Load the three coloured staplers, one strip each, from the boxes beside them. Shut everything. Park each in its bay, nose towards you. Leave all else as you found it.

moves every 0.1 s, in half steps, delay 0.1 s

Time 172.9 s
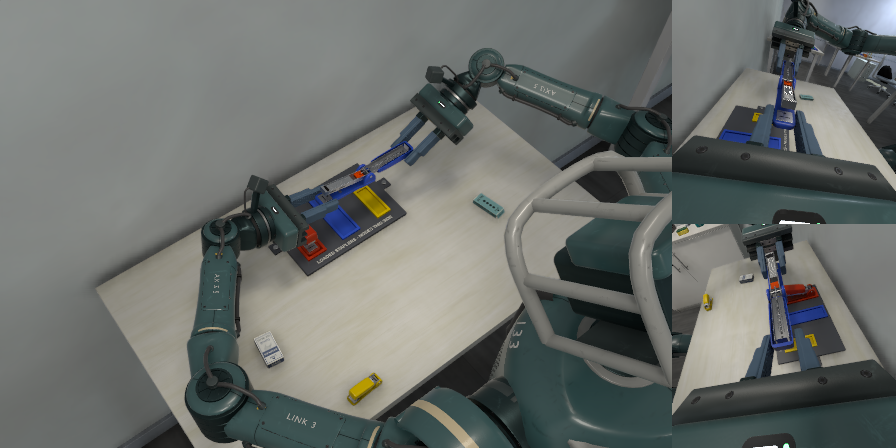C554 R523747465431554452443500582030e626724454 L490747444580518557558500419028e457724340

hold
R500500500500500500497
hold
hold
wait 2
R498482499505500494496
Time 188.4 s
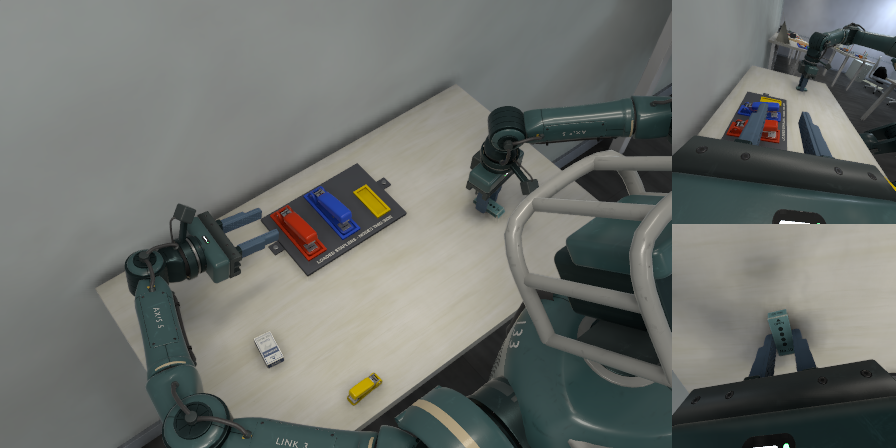C554 R568778462500600500431500427024e642709452 L466742425580516557559490420039e452720325

R485458484487534511500 L538504486445490453466e494492474
R480474483485538511500 L538506486444490451500e495490476
R480484483485538511500 L535504486447492454500
R477490481483542513500 L525502489459494465500
R475490477479550515500 L521504491468496472500
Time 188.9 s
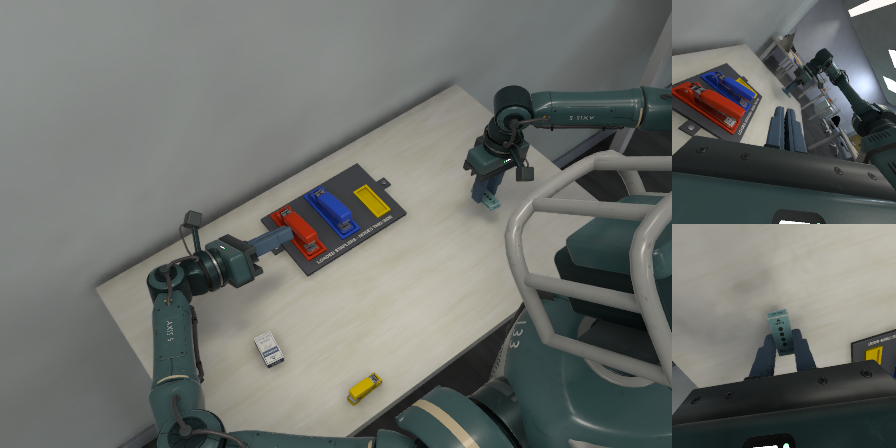C554 R563769458490599490413486452024e644708452 L475743422581510558549434443000e451719320

R470488473472558514500 L523502489464496468500
R468486472468562514500 L529504487455496460500
R472486477472552512500 L532504486454496459500
R479490482477540508500 L528504488457496464500
R477490481474540506500e507498498 L526502492464498468500e498492496
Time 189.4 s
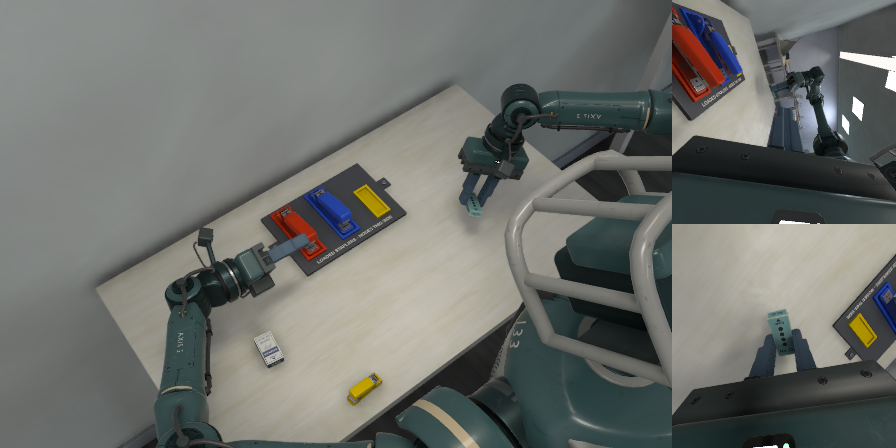C554 R556766451471593476405470503024e647710451 L482744419581504558524407473000e450719316

R473486476465548507500 L527502497468498472500
R470482473458554506500 L541502508472500474500
R470484473456554505500 L556502521475500477500
R474488478463544503500 L569502538485500487500
R480490483470532500500 L570502546
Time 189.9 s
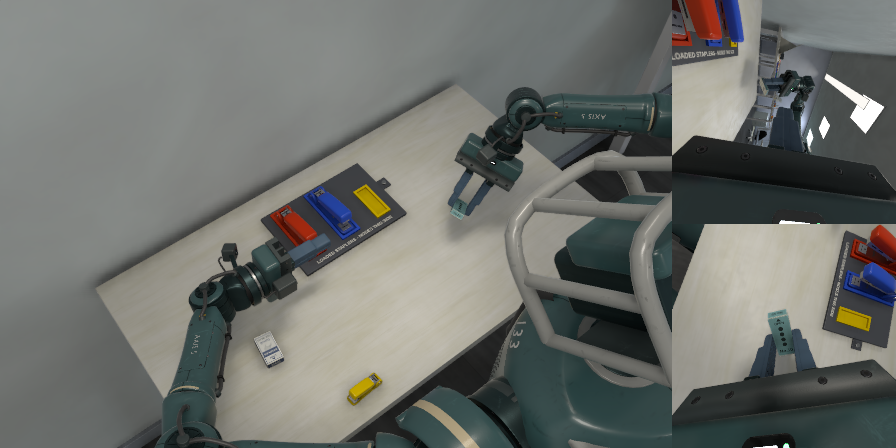C554 R549762445454581464418477553024e648712450 L493745421581500558500400499000e451719319

R477486481463534500500 L563500543
R472484477453542500500 L548500535e507502535
R470482473447544498500 L531498522
R472482474448542497500 L518498513
R478486479456532495500 L506500505
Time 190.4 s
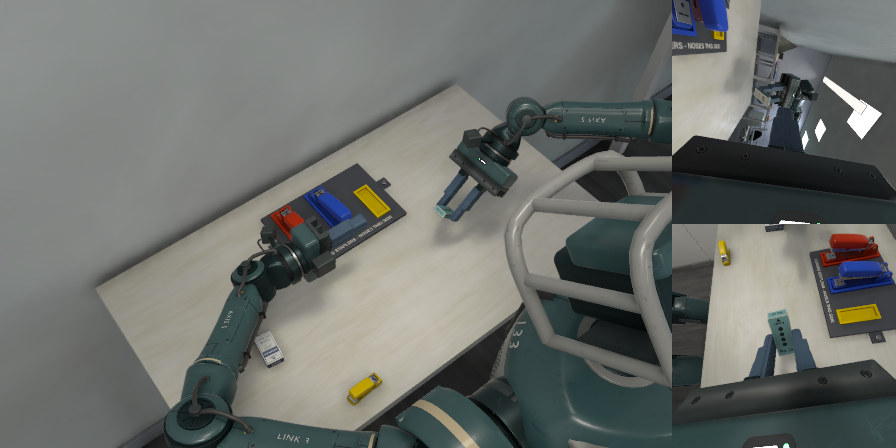C554 R542758439440566454442505582024e649714450 L506744430581500559500400500000e452720328

R482488484464524496500
R477486481455528494500e497506500
R472482474443532493500e497510500
R473482473440530494500e494512501
R475484477443526493500
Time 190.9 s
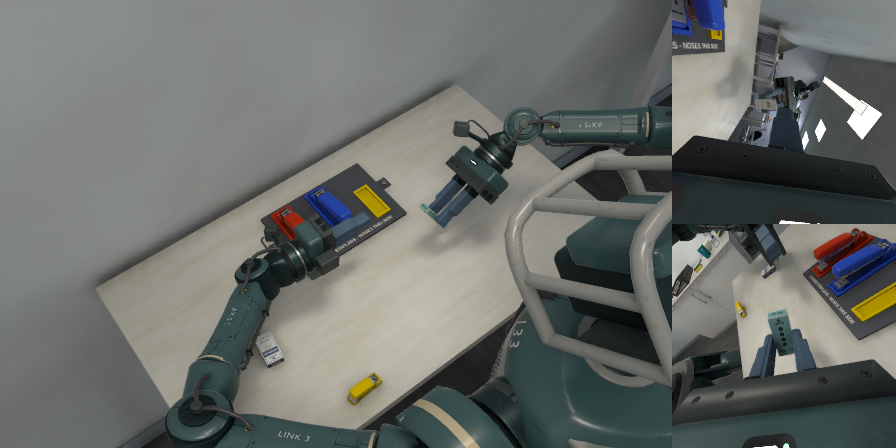C554 R536754433430548447467545583024e648717450 L506745431581500559500400499000e452721328

R479484482451520492500
R480486483456516493500 L500500500
R478484479447516491500
R472480474434518489500
R468478472425516487500
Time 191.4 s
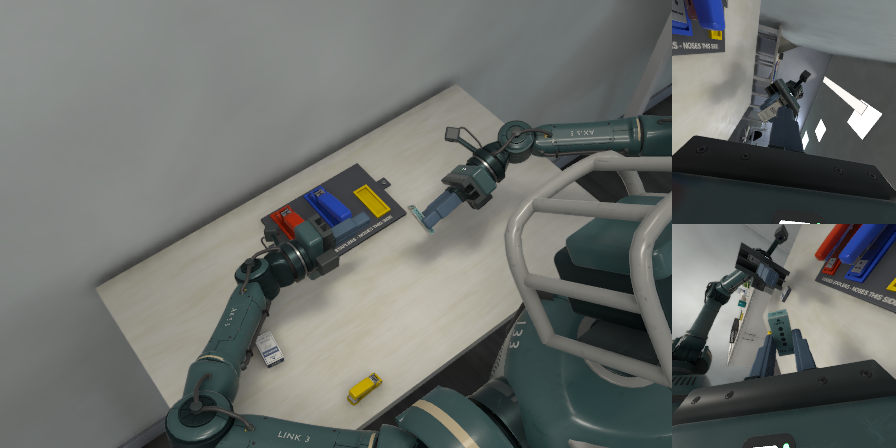C554 R530750428423527442486581556024e645722450 L506745431581500559500400499000e452720328

R470478473423512486500
R477480478437508488500
R482484484453506490500
R487490491469504495500
R492496494482502497500
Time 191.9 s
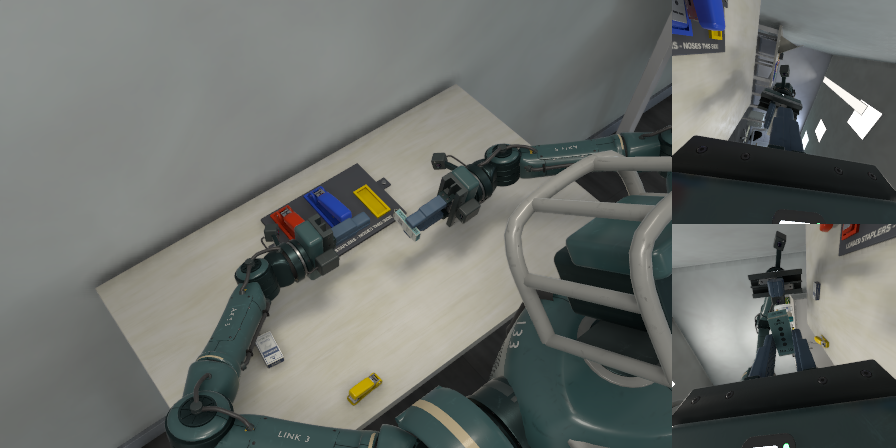C554 R524745422420502441499600505024e641729450 L506745431581500559500400499000e452721328

hold
hold
hold
hold
hold
L519500504
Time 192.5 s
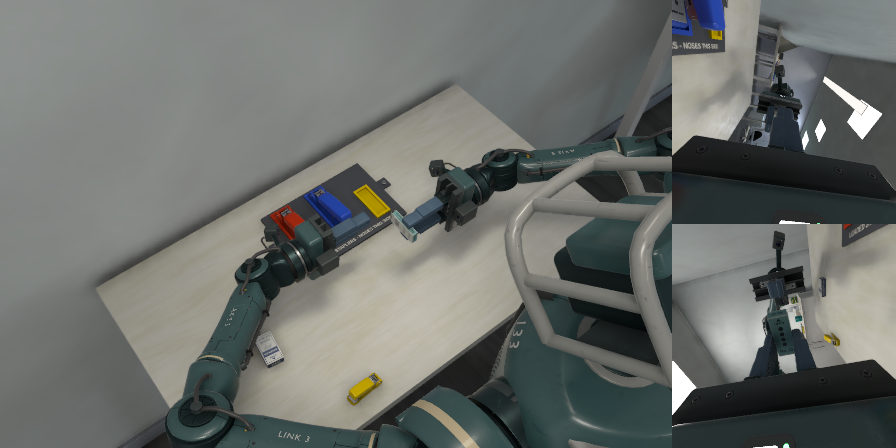C554 R523745422419500441500600500024e641729450 L506745431581500559500400499000e452721328

L537498510498498499500
L542498511
L530498510
L522500511
L518500513
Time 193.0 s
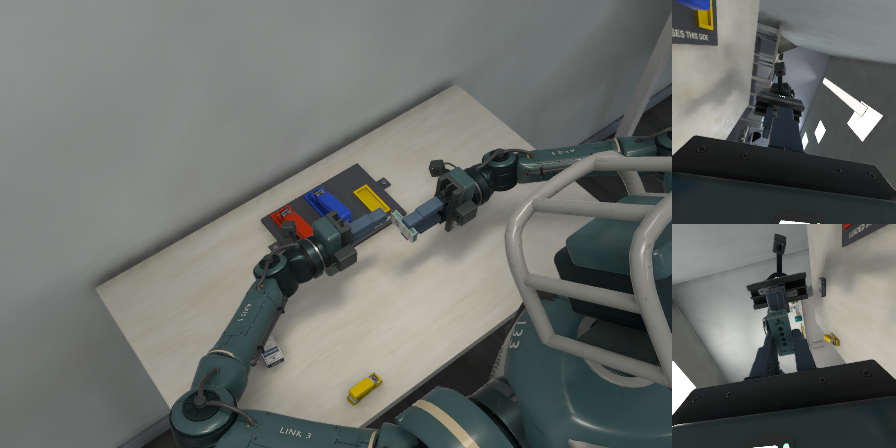C554 R523745422419500441500600500024e641729450 L514744433581500559500400500000e453722331

L512500514
L508500513
L509500511
L510500510500500500532
L507500508
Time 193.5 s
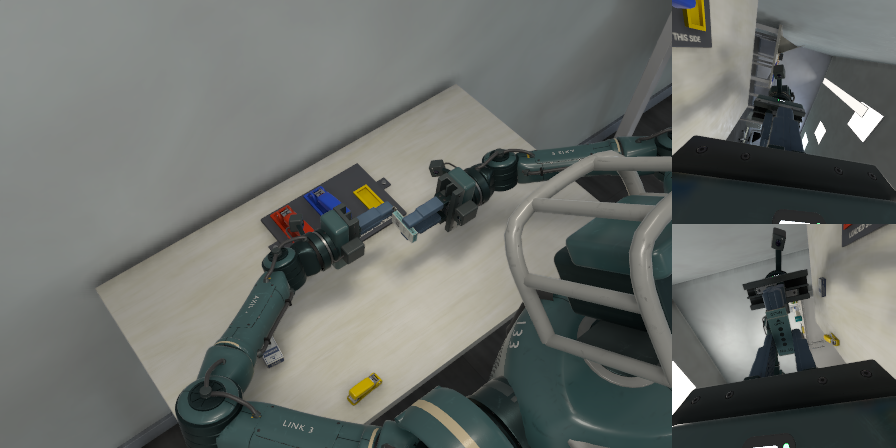C554 R523745422419500441500600500024e641729449 L517744437581500559499400500000e455723334

hold
hold
hold
hold
hold
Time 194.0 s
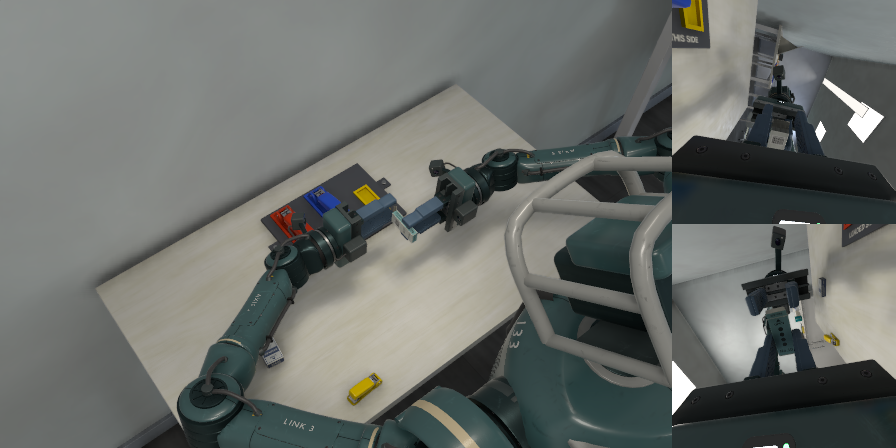C554 R523745422419500441500600500024e641729450 L517744437580500559499400500032e455723335

hold
L505500486500502500500
L509500474
L512500469502502501500
L510500473
L507500483
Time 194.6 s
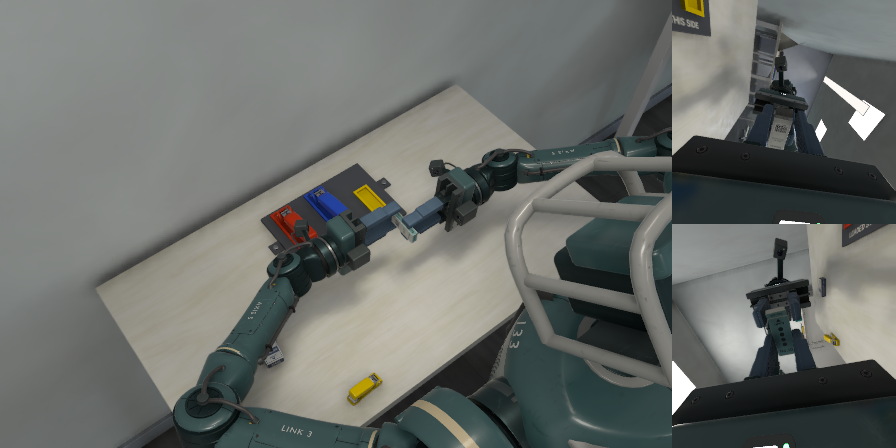C554 R523745422419500441500600500024e641729450 L519744432581500558500400499032e454723331

hold
hold
L500500500500502500491
hold
hold
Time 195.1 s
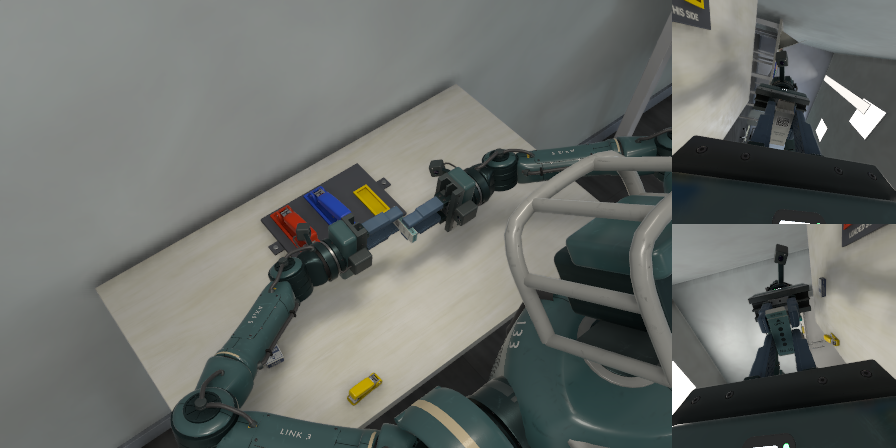C554 R523745422419500441500600500024e641729450 L520744431582500558500400499024e453723330

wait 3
R500500500500502500508
hold
R500500500500500500500
hold
hold
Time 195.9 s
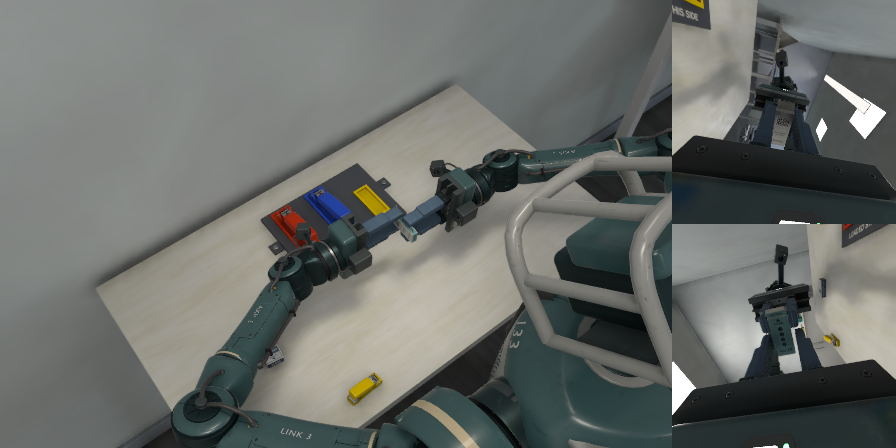C554 R523745422419500441500600500032e641729449 L520744431582500558500400499024e453723330

hold
R522496514 L482502487499502502500
R546492531 L466504472496506505500e489472477
R572488550e558470485 L462514467491518516500
R585486560e560466482 L474524468486532529500
